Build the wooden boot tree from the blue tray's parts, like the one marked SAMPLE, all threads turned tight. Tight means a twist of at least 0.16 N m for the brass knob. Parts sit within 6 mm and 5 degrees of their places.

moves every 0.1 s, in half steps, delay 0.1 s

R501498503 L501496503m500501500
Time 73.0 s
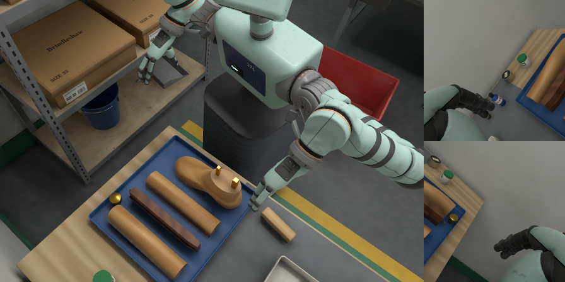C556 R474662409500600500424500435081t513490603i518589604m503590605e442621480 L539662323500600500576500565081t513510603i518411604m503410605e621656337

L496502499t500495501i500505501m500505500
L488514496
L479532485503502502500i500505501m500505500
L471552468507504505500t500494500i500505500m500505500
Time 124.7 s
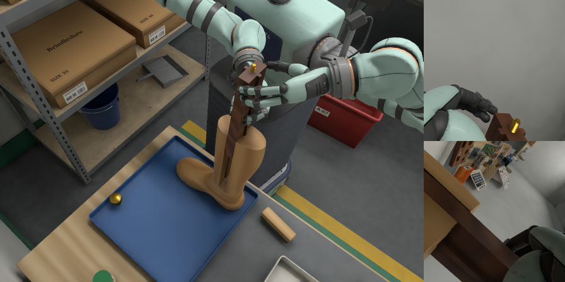C556 R520628348444507418582496443017t512525603i517554604m503555604e467609439 L524601348429541557563500578066t513500605i518421606m503421605e631626346

L494500508t500489500i500511500m500512500
Lt500489500i500511500m500511500
Lt500494500i499503500m500501499
Lt502478497i499511499m500505498
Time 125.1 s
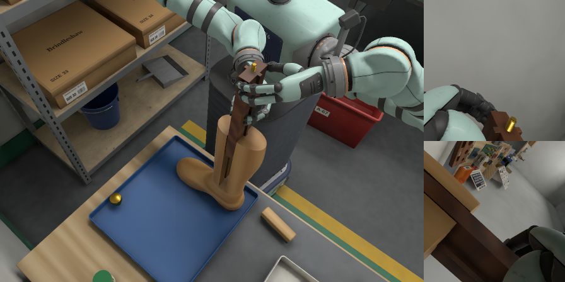C556 R521628348444507418582496443017t512525603i517554604m503555604e467609439 L523602349429541557563500578052t512494605i518430606m503429606e630626346

Lt503464492i499520497m500510497
Lt503462491i499523496m500512498
Lt503462489i499526494m500516497
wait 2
Lt504461489m501515497
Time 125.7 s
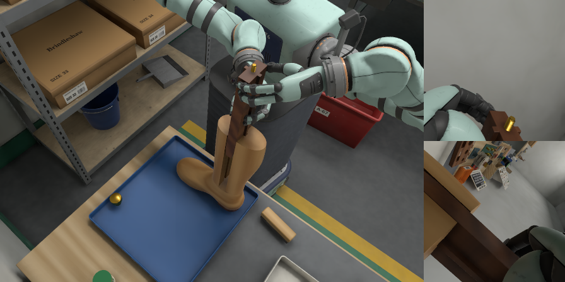C556 R520628348444507418582496444018t512525603i517554605m503555604e467609439 L523602349429541557563500578050t512492605i517430605m503429605e630626346

Rt502522492i499484495m501491497
Rt500508498i500494499m500497499
Rt500499500i500501500m500501500
Rt500499500
Rt500499500i500502500m500502500
Rt500499500i500502500m500502500
Rt500494500i500506500m500506500
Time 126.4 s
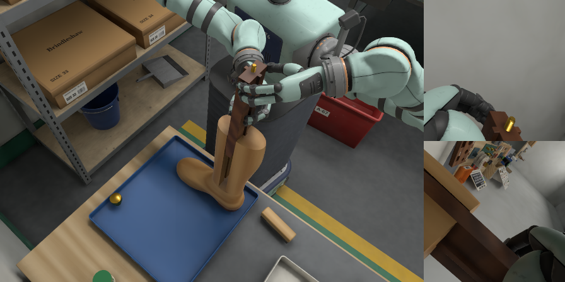C556 R520627348444507418582496443023t512522603i517557605m503557604e467608439 L523602349429541557563500578050t512492605i517430605m503429605e630626346

Rt500491501i500508501m500508501
Ri500507500
Ri500504500
R499498504
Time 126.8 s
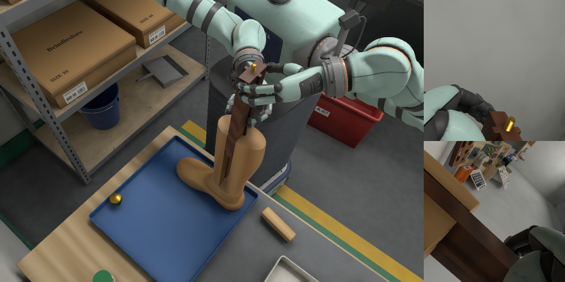C556 R520628348444507418582496443039t512513604i517565605m503565605e467608439 L523602349429541557563500578050t512492605i517430605m503429605e630626346

hold
R503498507t501498500i500502500m500502500
R511498515t501497500i500503500m500503500
R519496528t500498500e507490500
R531494553501502498500e509482504
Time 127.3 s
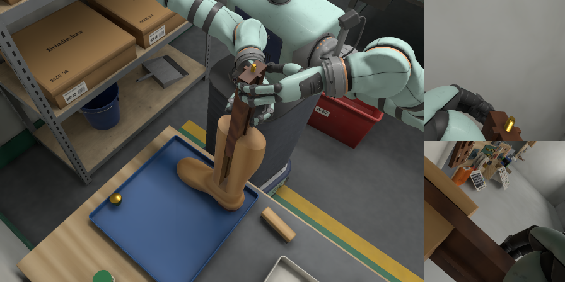C556 R522628350444507418582496444044t513511604i517567605m503567605e468608439 L523602349429541557563500578050t512492605i517430605m503429605e630626346

R536496574502504497500i501500500m501500500e508482506
R512508574506510487500t500501500i500499500e496490509
R480518567510516478500e483498515
R450528551513522470500e465512519
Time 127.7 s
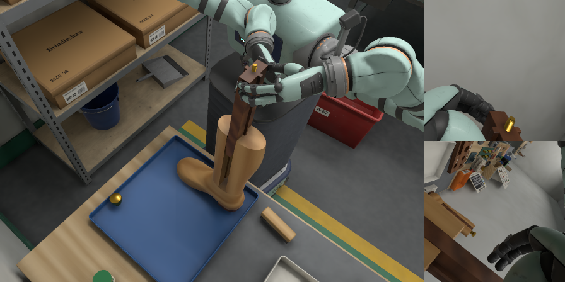C556 R525630365439516422578492438043t513511604i518567605m504568605e467605442 L523602349429541557563500578050t512492605i517430605m503429605e630626346

R428536533517524465500e456522525 L499500504
R416542520519526462500 L499508504
R414546511518526464500 L499518504
R417548501517526465500 L499538504
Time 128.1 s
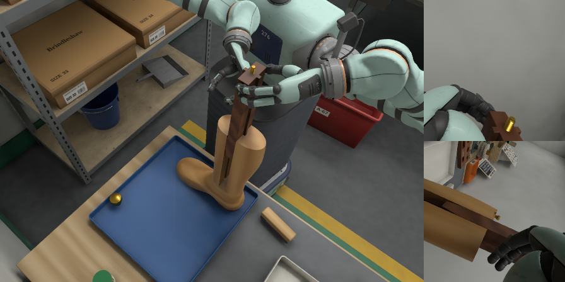C556 R507641370435543438561481423043t513512604i518567605m504568605e456611448 L522605349429541557563500578050t512492605i517430605m503429605e631628346

R419552495515526464500 L502556504
R422556490515524464500 L502562504t503461488i501525495
R424560484515522464500 L501566503
R427564476513522463500 L499566504
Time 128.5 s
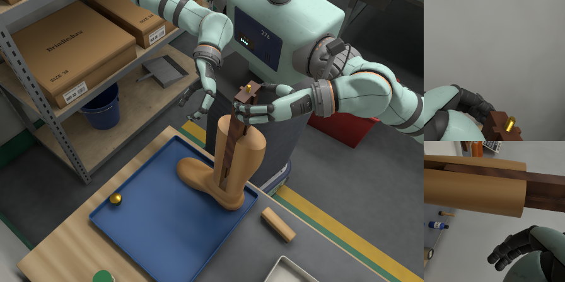C556 R490655368440567456540478411043t513512604i518567605m504568605e448622453 L523619349429540557563500578050t512492605i518430605m503429605e633638345

R430566471512522465500e481550506 L501564506
R435570467511522466500e490548498 L502564504500502500500e512536504
R437574464510522468500e496550492 L501564503
R441576462507522469500 L499562504
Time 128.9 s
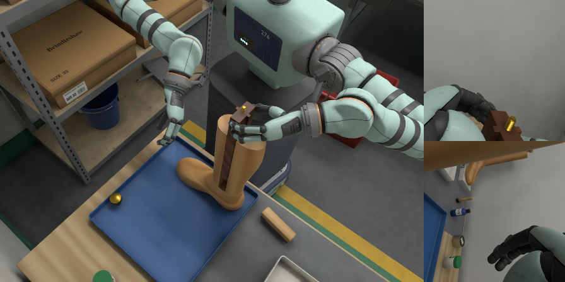C556 R475672360454585473518479404043t513512604i518567605m504568605e445633453 L522634349429540558563500578050t512492604i519430605m504429605e636647346

R441578462506524470500 L501556506
R441578462507524473500 L502542504
R440576463508522474500 L501528503
R441576466508522474500 L501516503
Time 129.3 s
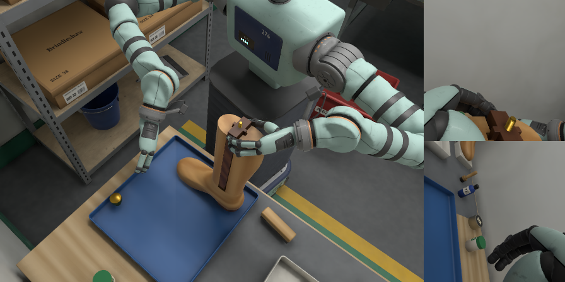C556 R464688353469594484498483402043t513512604i518567605m504568605e446642451 L523644349429540558563500578050t512492604i519430605m504429605e638652348

R441576469505524475500 L501508506
R441574473507524476500
R442572479507522476500
R450562485506518477500
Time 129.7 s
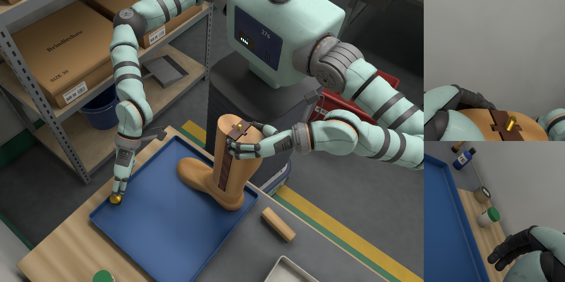C556 R449708346489599496475493403043t513512604i518567605m504568605e452655443 L523646349429540558563500578050t513492604i519430605m504429605e638654348

R459548489505514482500
R472532495504510488500
R484514499502506494500
R493504503
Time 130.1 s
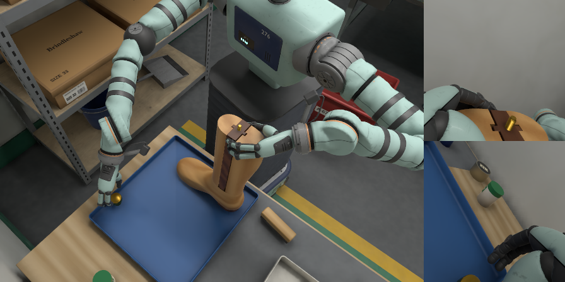C556 R442717344500600500467500406043t513512604i518567605m504568605e458660438 L522646349429540558563500578050t513492604i519430605m504429605e638654348

hold
R501496503500500500500
hold
hold
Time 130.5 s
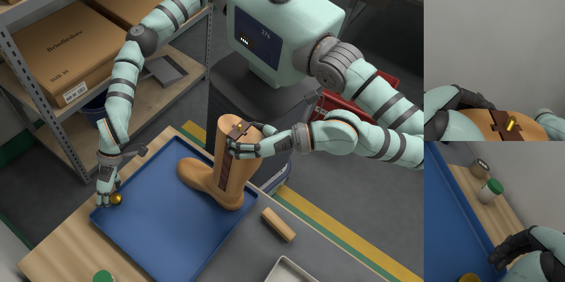C556 R442717344500600500467500406043t513512604i518567605m504568605e459660438 L522646349429541558563500578050t513492604i519430605m504429605e638654348

Lt504461489i498525495
hold
R502496504
hold
R502496504
hold
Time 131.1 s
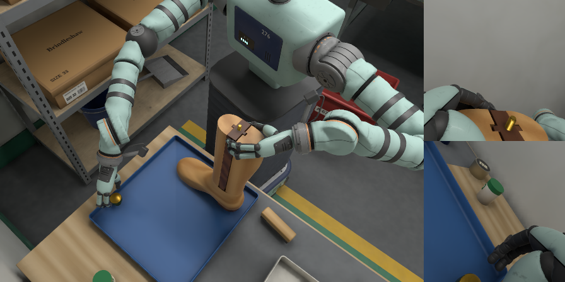C556 R442717343500600500467500406043t513512604i518567605m504568605e459660438 L523646349429540558563500578050t513492605i518430605m504429605e638654348

hold
R504512508
R505528511t500503500i500497500m500498500
R503530509t500505500i500495500m500496500
R501524506m500496500
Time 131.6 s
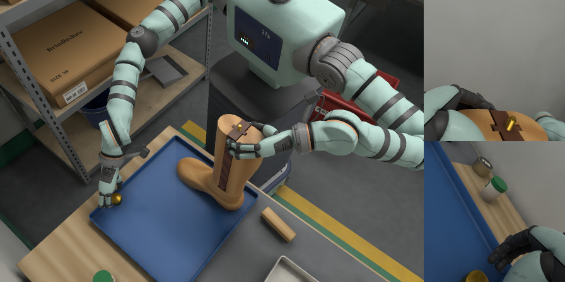C556 R443721344500600500467500406041t513513604i517565605m504567605e459663439 L523646349429540558563500578050t513492605i518430605m504429605e638654348

R501514506t500504500i500495500m500496500
Rt500504500i500496500m500496500
Rt500504500m500496500
Rt500502500i500499500m499500500
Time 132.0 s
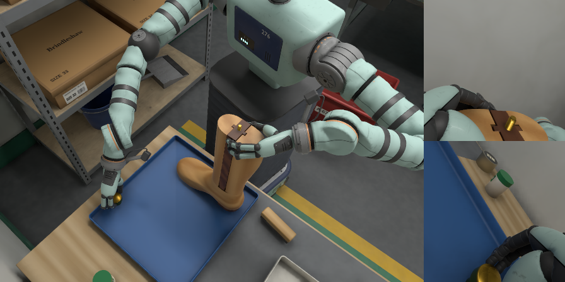C556 R443724345500600500467500406031t513518605i518560605m504561605e460664438 L523646349429540558563500578050t513492605i518430605m504429605e638654348

Rt501512497i500493498m500498499
Rt501517495i500489497m500496498
R501492503t501514496i500491498m500497499
R502478504t501514496i499489497m500496499
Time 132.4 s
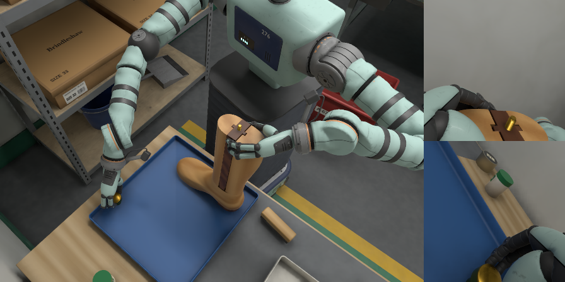C556 R443724345500600500467500406027t513521604i518559605m504560604e460664438 L522646349429541558563500578050t513492605i518430605m504429605e638654348

R504460505t501514496
R508430506t501516496i499487497m500494499e478460507
R515404506499498502500e474444509
R531390507501494503500t502518495i500486497m500494499e478442511
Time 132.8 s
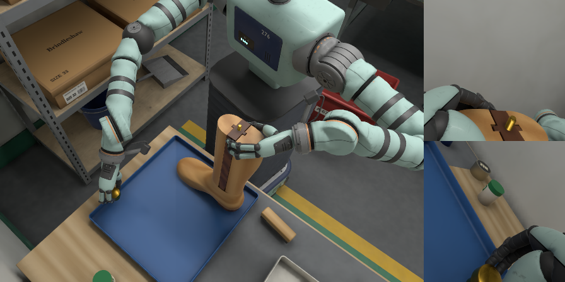C556 R444710345499600500467500405026t513520604i517559605m503560605e455656441 L522646349429541558563500578050t513492605i518430605m504429605e638654348

R545388509499490504500t502519494i500486496e483442507
R555392509499488504500t502517496i499488497e489442505
R562396512501486506500t502515497i499490498m501496499e496442502
R569398513501484506500t502512497i499491498e502444497
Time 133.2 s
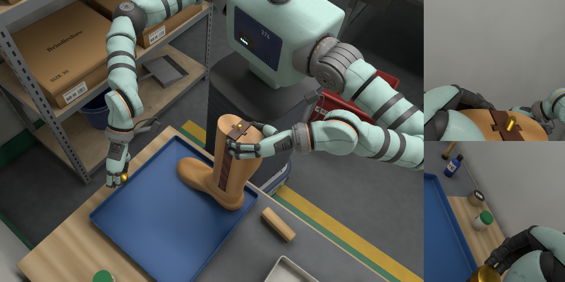C556 R456688346495600500476498403026t513520604i518559605m503559605e451643443 L523646349429540558563500578050t513492605i518430605m504429605e638654348

R571398513501482503500t501510498i500493498m500498499e507444497
R573402514501480503500t500507498i500495498
R573404514500480500500t500505499i500496499m500499500
R575404515501478498500
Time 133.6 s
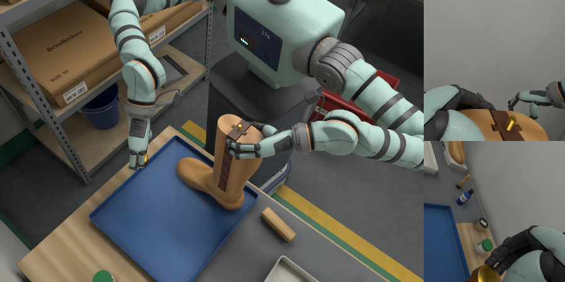C556 R471667349493600498490498401027t513520604i518559605m503560605e453631443 L523646349429540558563500578050t513492605i518430605m504429605e638654348

R575406518502476497500t501509498i499493499m500498499
R574404520502476494500t501512497i499491498m500496498
R572404519501474491500m500497499
R572408519502474490500m500496499
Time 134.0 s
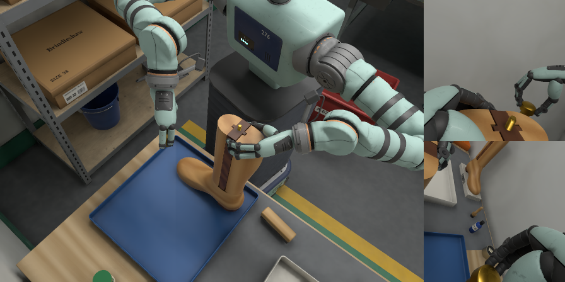C556 R488646352496600499508499400027t513520604i518559605m503559605e457621441 L523646349429540558563500578050t513492605i518430605m504429605e638654348

R572410519502474490500t501513497i500491498
R575412518504472488500
R579418516504472488500
R580436507501476491500
